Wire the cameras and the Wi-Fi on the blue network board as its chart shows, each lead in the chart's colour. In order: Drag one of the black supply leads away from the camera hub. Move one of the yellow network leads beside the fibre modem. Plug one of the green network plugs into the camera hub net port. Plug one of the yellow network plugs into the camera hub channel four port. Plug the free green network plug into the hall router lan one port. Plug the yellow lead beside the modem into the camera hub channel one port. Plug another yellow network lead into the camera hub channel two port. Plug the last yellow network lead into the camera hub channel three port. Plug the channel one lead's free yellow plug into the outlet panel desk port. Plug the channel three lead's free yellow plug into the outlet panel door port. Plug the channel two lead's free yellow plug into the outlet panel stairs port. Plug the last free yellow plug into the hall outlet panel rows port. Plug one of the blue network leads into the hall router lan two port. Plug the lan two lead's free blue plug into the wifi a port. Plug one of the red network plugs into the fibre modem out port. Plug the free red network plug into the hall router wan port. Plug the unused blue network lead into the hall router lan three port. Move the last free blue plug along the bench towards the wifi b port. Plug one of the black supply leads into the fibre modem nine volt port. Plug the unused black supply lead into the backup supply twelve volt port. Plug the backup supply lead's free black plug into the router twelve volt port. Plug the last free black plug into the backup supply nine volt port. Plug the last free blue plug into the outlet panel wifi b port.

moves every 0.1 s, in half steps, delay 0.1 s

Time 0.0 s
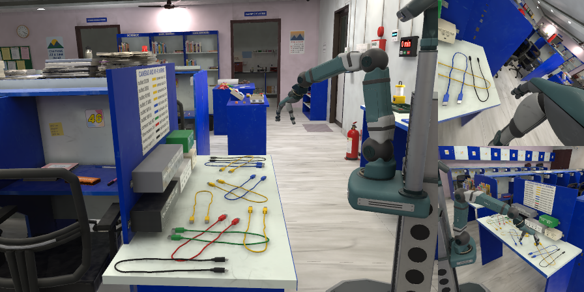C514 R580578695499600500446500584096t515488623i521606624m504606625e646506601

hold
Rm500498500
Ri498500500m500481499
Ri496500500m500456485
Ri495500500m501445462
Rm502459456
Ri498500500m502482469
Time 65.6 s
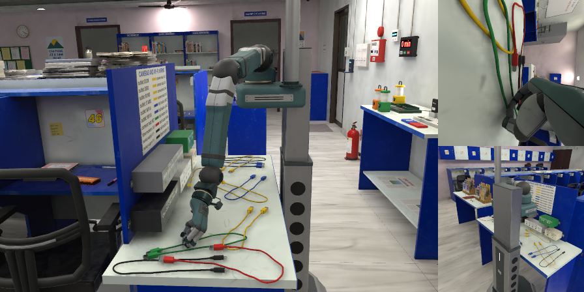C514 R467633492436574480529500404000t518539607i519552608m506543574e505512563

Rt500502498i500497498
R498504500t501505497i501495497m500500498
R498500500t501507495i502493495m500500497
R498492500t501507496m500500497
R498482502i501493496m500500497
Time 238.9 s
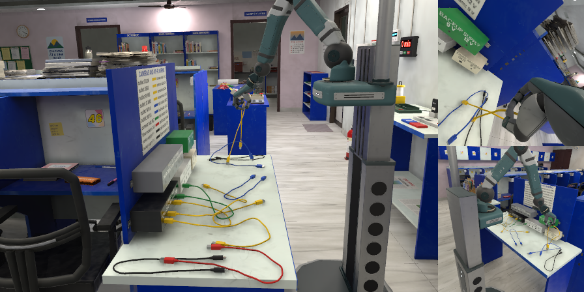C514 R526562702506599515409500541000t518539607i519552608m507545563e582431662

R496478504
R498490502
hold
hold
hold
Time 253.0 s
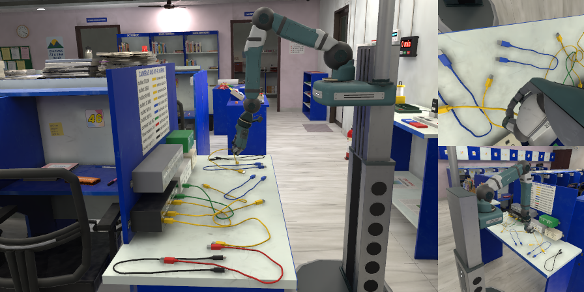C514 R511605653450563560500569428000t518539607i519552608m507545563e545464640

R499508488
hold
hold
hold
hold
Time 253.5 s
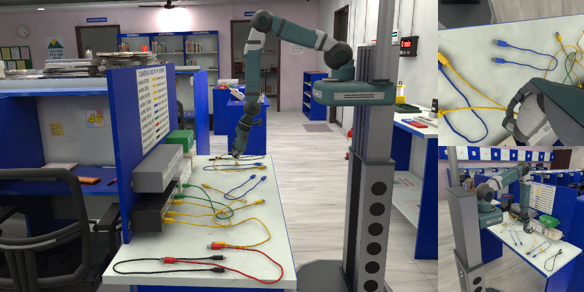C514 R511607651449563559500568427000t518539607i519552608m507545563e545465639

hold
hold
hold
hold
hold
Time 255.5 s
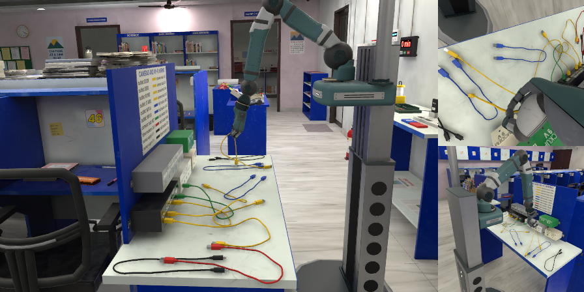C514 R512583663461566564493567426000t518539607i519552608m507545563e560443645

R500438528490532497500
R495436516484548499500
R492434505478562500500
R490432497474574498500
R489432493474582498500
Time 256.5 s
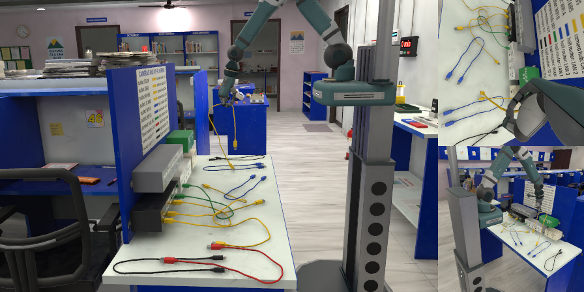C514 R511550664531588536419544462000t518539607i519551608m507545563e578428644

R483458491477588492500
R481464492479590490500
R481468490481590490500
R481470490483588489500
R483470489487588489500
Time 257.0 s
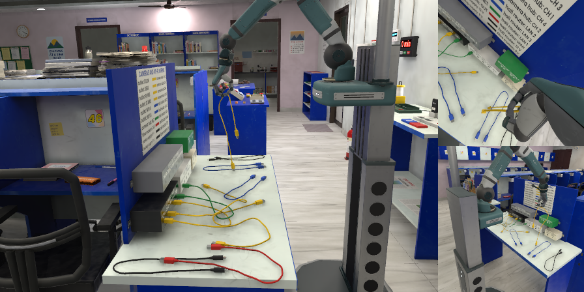C514 R507540659547587487416549523000t517539607i519551608m507545563e577429645

R483470489489588487500
R481468490491588487500
R481468488493586487500
R483470487495586486500
R483472487499582486500
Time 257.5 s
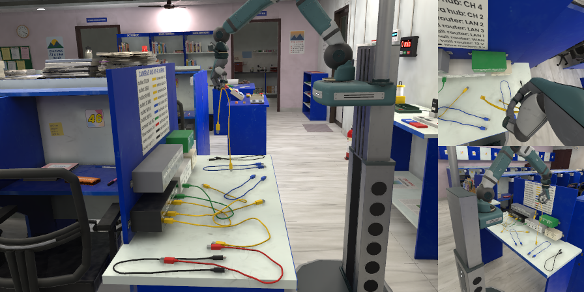C514 R502532655529580448460560570000t517539607i519551608m507545563e576429645

R483472487501574486500
R487478491501556490500
R492486495501538494500
R496494498502518496500
R500498498500506498500
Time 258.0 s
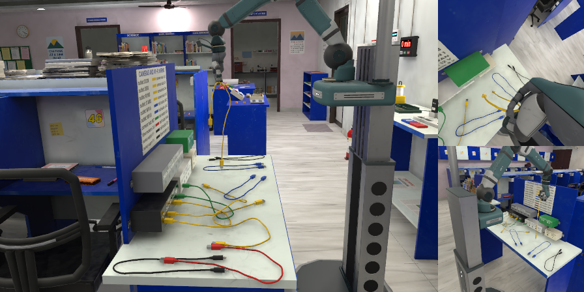C514 R498526652506579438505561579000t517539607i519551608m507545563e575430644

R500500500
hold
hold
hold
hold
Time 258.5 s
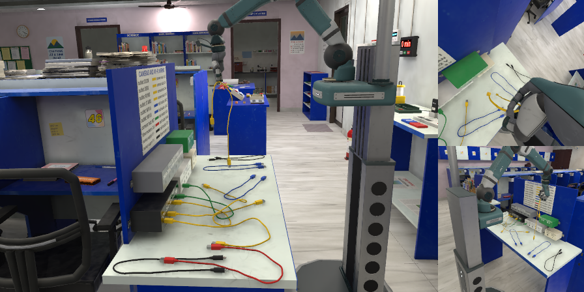C514 R498526652506578438506561579000t517539607i519551608m507545563e575430644

hold
hold
hold
hold
hold
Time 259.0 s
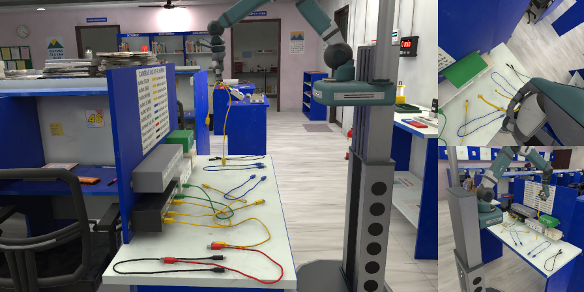C514 R498526652506578438506561579000t517539607i519551608m507545563e575430644

hold
hold
hold
hold
hold
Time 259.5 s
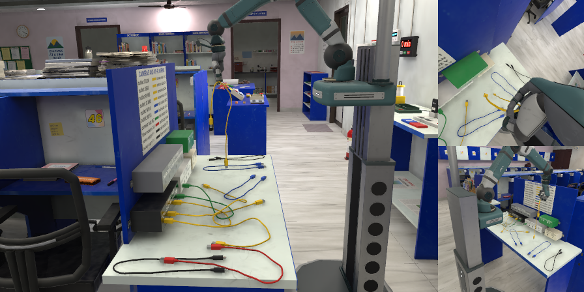C514 R498526652506578438506561579000t517539607i519551608m507545563e575430644

hold
hold
hold
hold
hold
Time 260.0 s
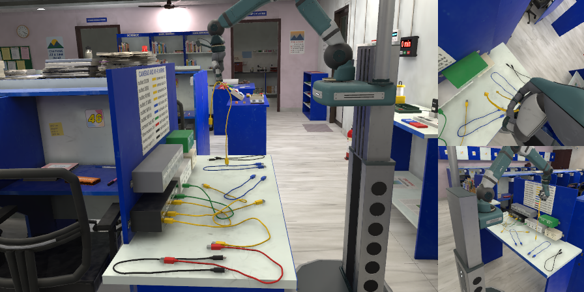C514 R498526652506578438506561579000t517539607i519551608m507545563e575430644

hold
hold
hold
hold
hold
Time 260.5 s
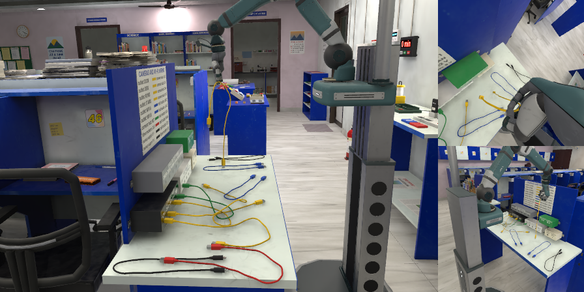C514 R498526652506578438506561579000t517539606i519551608m507545563e575430644

hold
hold
hold
hold
hold
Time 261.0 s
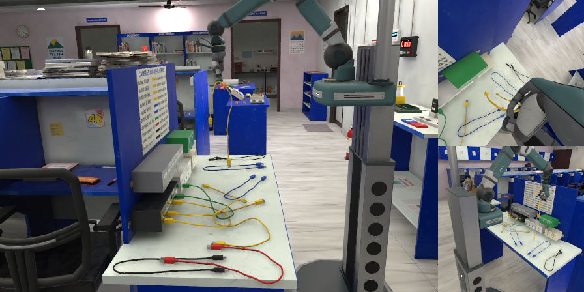C514 R498526652506578438506561579000t517539607i519551608m507545563e575430644

hold
hold
hold
hold
hold
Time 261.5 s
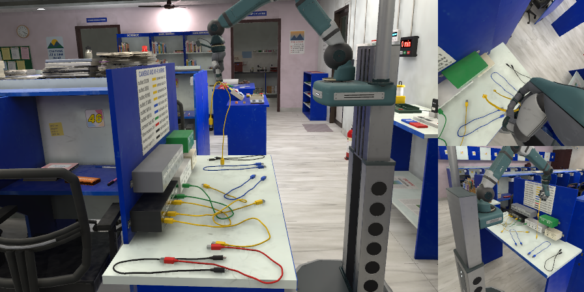C514 R498526652506578438506561579000t517539607i519551608m507545563e575430644

hold
hold
hold
hold
hold
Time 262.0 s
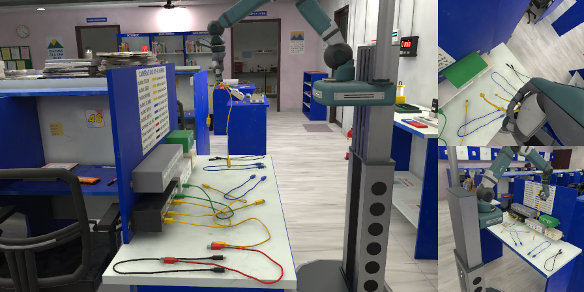C514 R498526652506578438506561579000t517539607i519551608m507545563e575430644

hold
hold
hold
hold
hold
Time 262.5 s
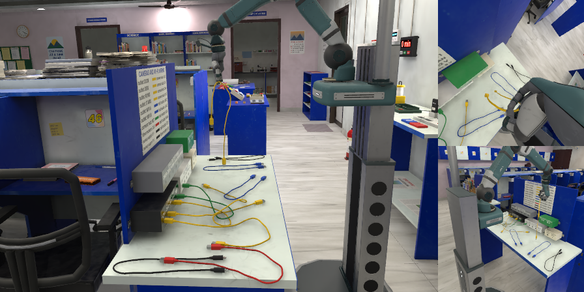C514 R498526652506578438506561579000t517539607i519551608m507545563e575430644

hold
hold
hold
hold
hold
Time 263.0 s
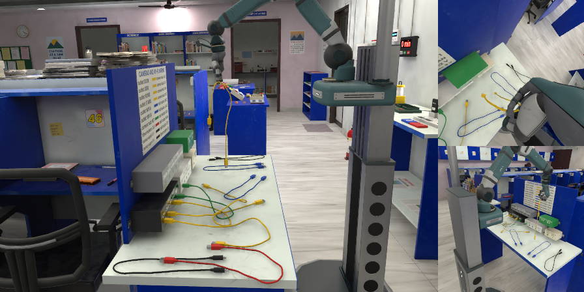C514 R498526652506578438506561579000t517539607i519551608m507545563e575430644

hold
hold
hold
hold
hold
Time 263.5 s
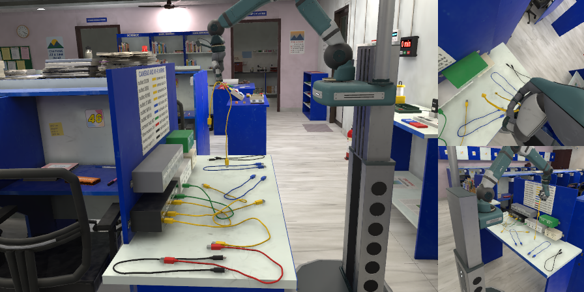C514 R498526652506578438506561579000t517539607i519551608m507545563e575430644

hold
hold
hold
hold
hold
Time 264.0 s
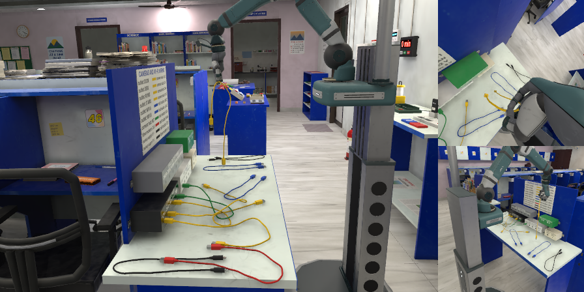C514 R498526652506578438506561579000t517539607i519551608m507545563e575430644

hold
hold
hold
hold
hold
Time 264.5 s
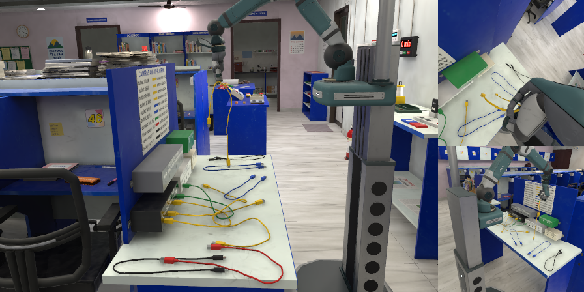C514 R498526652506578438506561579000t517539607i519551608m507545563e575430644

hold
hold
hold
hold
R492508501
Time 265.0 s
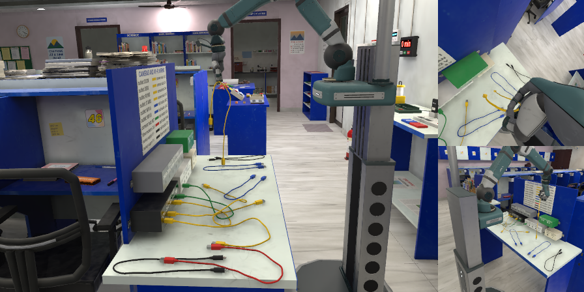C514 R498526652506578438506561579000t517539607i519551608m507545563e575430644

R482518502500500498500
R466532503500502496500
R456544504500502496500
R456552502499502494500
R464556501499502494500
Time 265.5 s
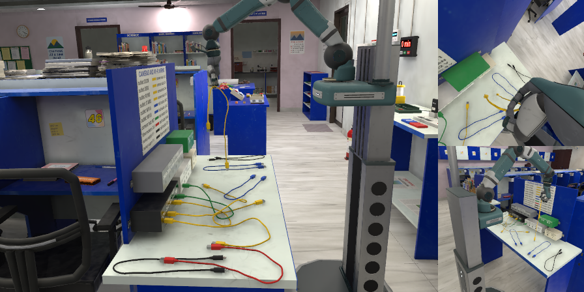C514 R490533653508578438508562578000t517539607i519551608m507545563e565438645

R488556499500504496500
R514556495500504498500
R537556491500504498500
R551556488
R555556487500502498500
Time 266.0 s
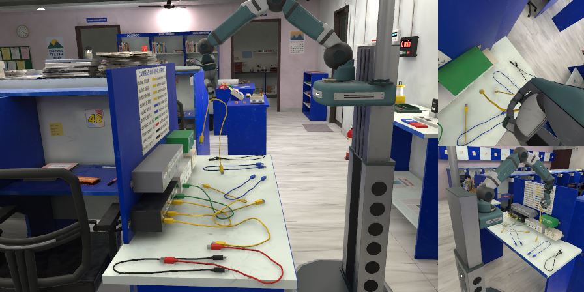C514 R492548651509577437513561578000t517539607i519551608m507545563e561442646

R553556485500502498500
R545560484500502498500
R534566481
R522570478500500498500
R512572475
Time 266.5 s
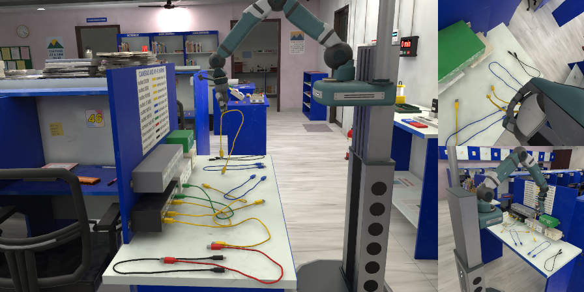C514 R503562648510577437515561578000t517539607i519551608m507545563e561443645

R500572478
R490572483500498500500
R485572487
R485570489500498502500
R499568492500498502500
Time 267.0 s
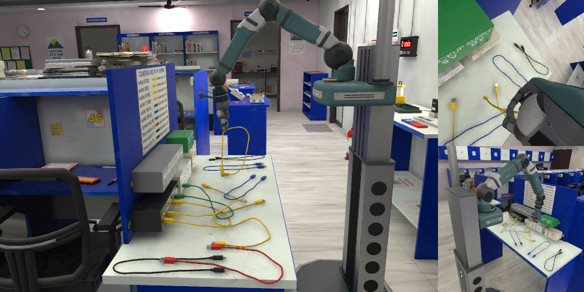C514 R502583642512577438514561578000t517539607i519551608m507545563e550456644

R517566492
R536564495
R546564496
R548564496
R546564496
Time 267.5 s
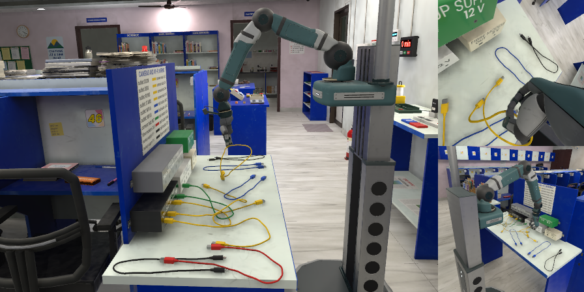C514 R509600641512577438513561578000t517539607i519551608m507545563e545465645

R544566496500502500500
R542568496
R538566495
R534564495
R528558496
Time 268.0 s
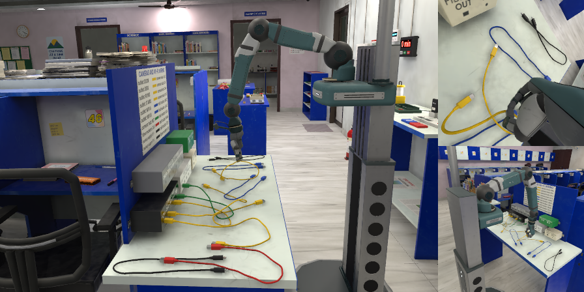C514 R519616640511577438514561578000t517539607i519551608m507545563e542474645

R522552498
R518546498
R516540499
R510528497
R506518497
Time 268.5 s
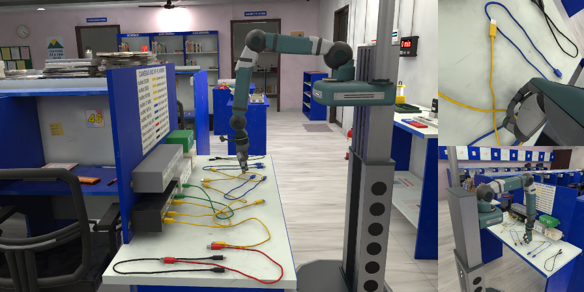C514 R525630640511577438514561578000t517539607i519551608m507545563e539486646

R504510500
R502504500
hold
hold
Rt501506497
Rt500499502i499503502m500500502
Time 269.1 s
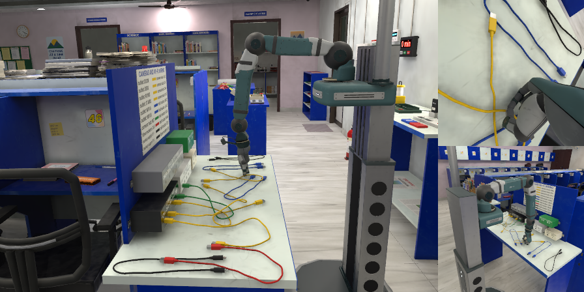C514 R526631639511578438514561578000t517539607i519551608m507545562e539486646

Rt498485507i497520507m500499507
Rt496473509i496531509m500497508
Rt496475507i496531508m499499508
Rt499484502i497537505
Rt501493500i497539503m500501503
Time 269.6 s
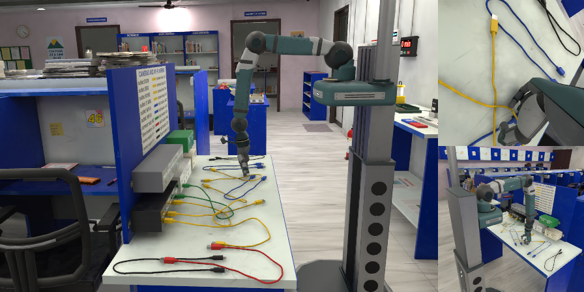C514 R525630638510578438513561578025t514512616i517562613m506543572e539485645

Ri497542501m500500502
Ri498543500
Ri499544498m500500501
Ri499544497
Ri500544497
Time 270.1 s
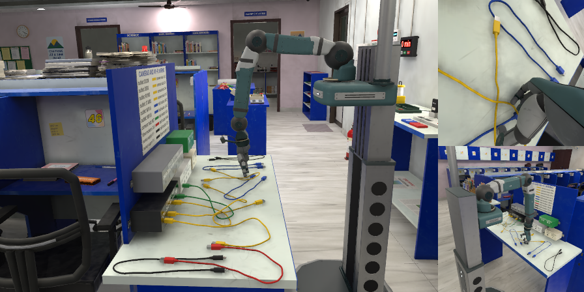C514 R525629636510578438513560579033t515509615i516572614m506543574e539484643

Ri500544497
Ri501544497
hold
hold
hold
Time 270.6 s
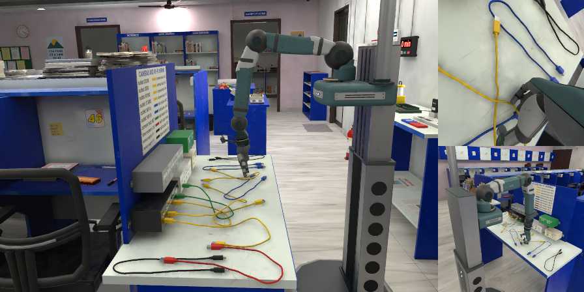C514 R525629636510578438513560579034t515509615i516573614m506543574e539484643

Ri501544497
R506520528
R506516528
R506508528i502543496
R506494528
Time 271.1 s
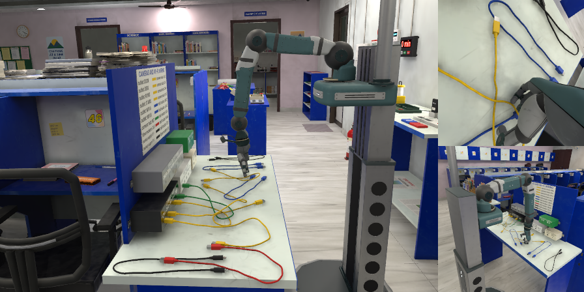C514 R525628637510578438514560579036t515509615i517577615m506543574e539483644

R506480524i501539496
R506470520
R504466518i500520497
R503472514i500506499
R501478508i498479505
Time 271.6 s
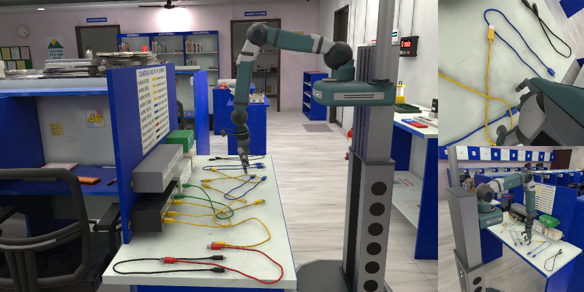C514 R525620639511578438514561578054t515510616i517614612m506543574e541476646

Ri498472505
R500496502i499476503
Ri500488500
Rt502499500
R500498500t501503496i500493492
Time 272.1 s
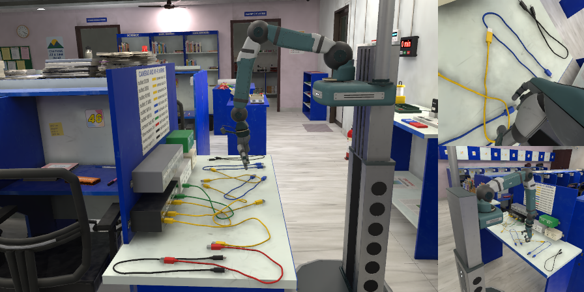C514 R526619640511577438514561578040t515509616i515585617m506543574e542475646

R498490500499488506500t501512491i501488491
R494478505497472514500i501489493
R485468513498450526500t500510494i501492497
R472464523501432534500t500504498
R457474534507422540500t500500499m500500499
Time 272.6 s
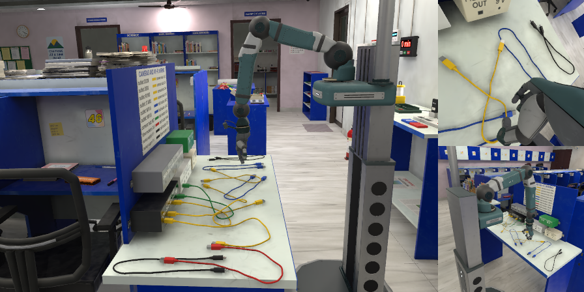C514 R523613642518580442478561577020t516523606i517571607m506543574e544468647

R446486543515418539500t501500500i500499500m500501500
R436492548523416538500t500501500m500501500
R434494548531414537500t500501500i500499500m500500501
R434494548539414537500t500503499i501496499m500500498
R436494550545418534500t500501500i500500501m500499500
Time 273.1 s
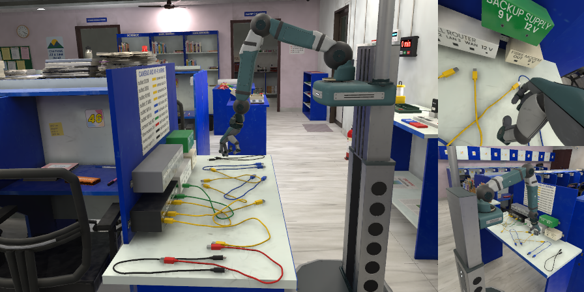C514 R509611654522594473419533548018t517523606i517570607m506544574e546467651

R436496548551420532500i500501500
R440500545559422531500m500500501
R451516536565424528500
R462532527571426528500
R477552514573432526500
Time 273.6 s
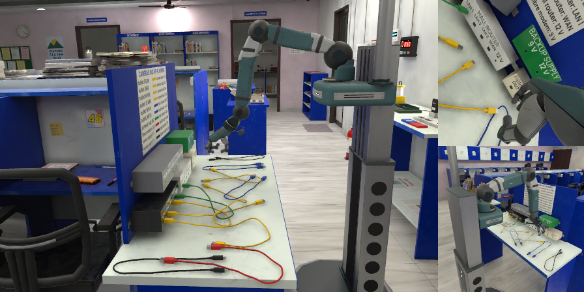C514 R492613668490593536402497481017t517524606i517570607m506544574e543477653

R490564505570440524500
R500558498558456517500
R502540498539472513500
R502520498521486508500
R502508500
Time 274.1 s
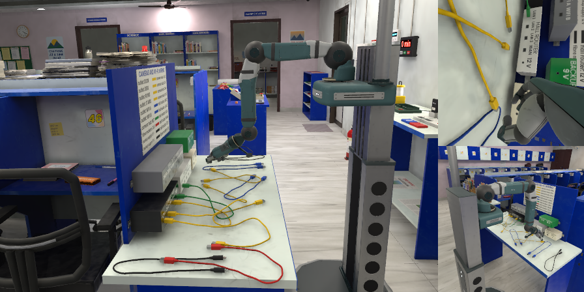C514 R489623670462568563414500448018t517524606i517570607m506544574e539495652

hold
hold
hold
R494512497t500501500i500499500
R489524493500498500500t500504499i500497499m500500498
R491534493t500501500i500499500m500499500
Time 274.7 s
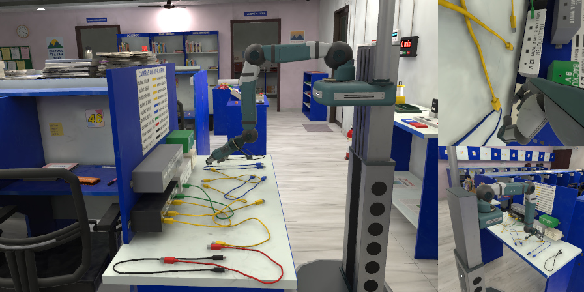C514 R488626669461567563415500447016t517525606i517569607m506544574e539499652

R495538494t500503499i500498499m500500499
R500536496t500499500i500500501m500500501
R500528498t500502500i500497500m500500499
R500516498t500498501i500501501m500500501
Rt500500501i500500501
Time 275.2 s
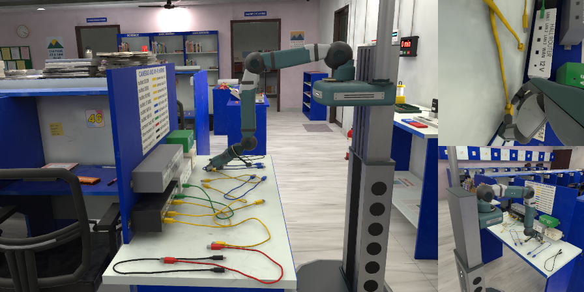C514 R488633669460567563415500447013t517527606i517567607m506543573e539507651

Ri500501500
hold
Rt501505500i500495500
hold
hold
Ri501495500
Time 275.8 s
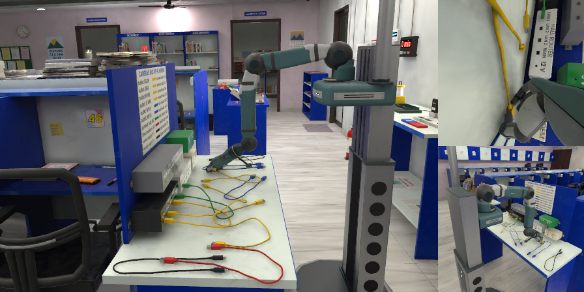C514 R488633668460567563415500447007t517531606i518563608m506543574e539507651

Ri501495500
Rt501502500i501495500
Rt500503500
Rt501504498i501495497m500500499
R500502502t501510494i502489493m500500497
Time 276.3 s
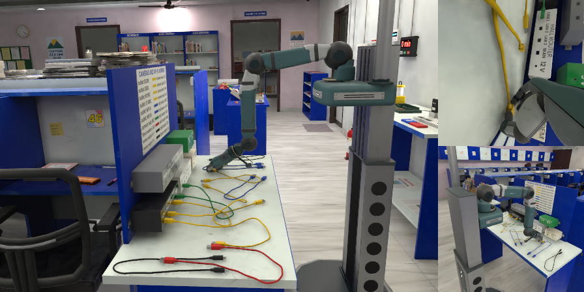C514 R488633668460567563415500447004t518533607i518560608m506543574e539507651

Rt502515491i503484489
Ri503485490m500500497
Rt501516492i503483490m500500497
R500500500m500500497
R500490500m500500497
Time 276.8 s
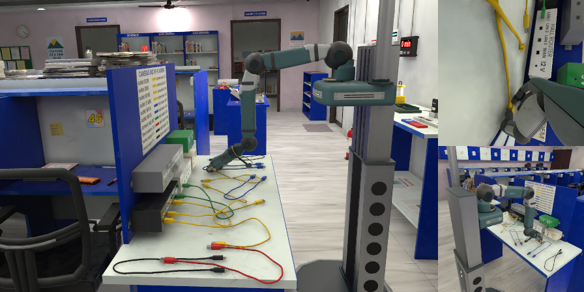C514 R488633668460567563415500447003t518534606i519559608m506543569e539507651

R500478500m500500497
R498462500t501512494i502486492m500500497
R500452500t501507496i502490494m500500497
R500456500t500506497i500491495m500500497
R500468502t500506497i498492495m500501498
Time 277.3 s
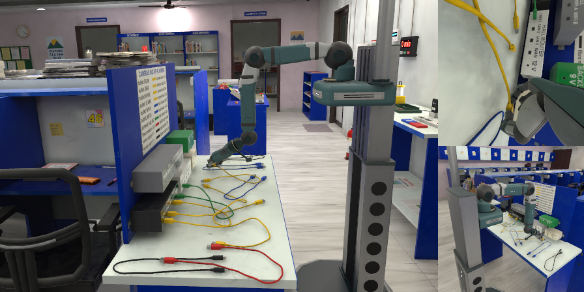C514 R488625668460567563415500447003t518534606i521559609m506544565e539500651

R500484502m500501498
R500494502
hold
hold
hold
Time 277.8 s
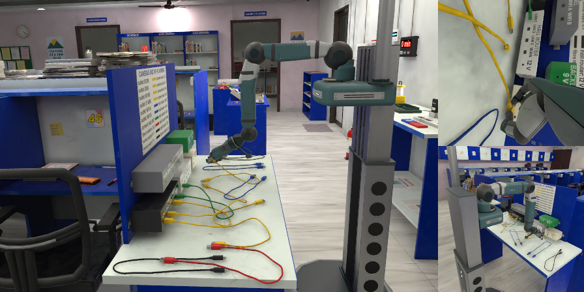C514 R488622668460567563415500447003t518533606i518559609m506545563e539496651

R500484500
R502466498
R504440498
R506420497
R506404497t501507496i502491494
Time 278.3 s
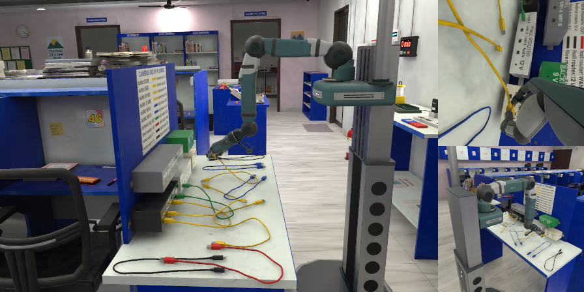C514 R488611668460567563416500447003t518533606i518559609m506545563e540485651

R506398497t501509495i502489493
R506396497500500498500t501511495i503487492
R506394497t501512494i503486491
R508396497t501514493i503485490
R508396499500500500500t502516492i501484489
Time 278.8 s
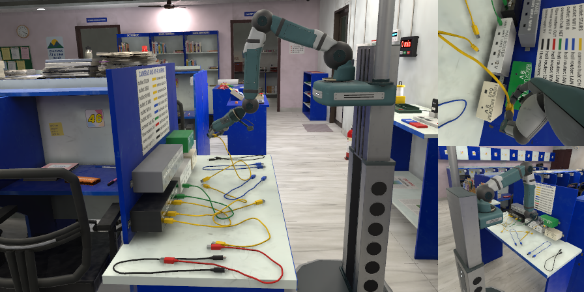C514 R490584667460567562416500446003t518533606i519559608m506545563e549459648

R506396499
R506396499
R506396497t501516491
R508394497502500500500t501515492i504485490m500501500
R508394497t501516491i504484489
